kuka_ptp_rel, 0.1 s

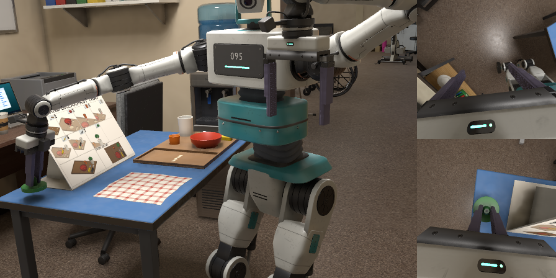R joints 73 42 -77 46 66 -77 71, 607 -498 823, 10 -23 -97, -91 -41 0, 22. L joints -6 119 24 113 123 -93 32, 348 366 1109, 0 0 -100, 0 -100 0, 128. Torso joints 362. Base. Camera 1153 962 1331, -65 -71 -26, -73 68 -4

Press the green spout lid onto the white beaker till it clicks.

R: PTP_REL {A1 -0.11, A2 0.91, A3 0.02, A4 2.36, A5 -0.16, A6 -0.63, A7 1.35}
R: GRIP(0.2)
